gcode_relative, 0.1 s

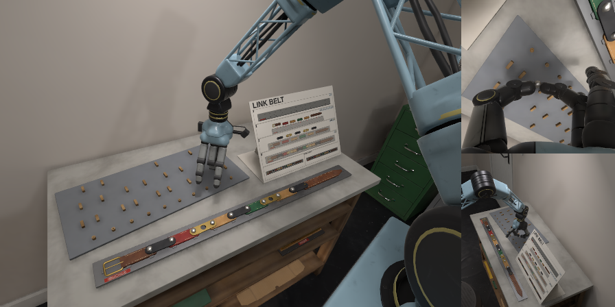R 688 -153 78, -2 4 -100, -57 82 4, 6, tips 0 -17 158, 30 98 175, 0 13 160, -30 95 176. Camera 161 298 633, 57 -57 -59, -67 -74 6

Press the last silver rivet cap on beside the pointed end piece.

G91 G1 X-26.4 Y-0.9 Z1.2 A-0.3 B-0.1 C0.0 S0.0
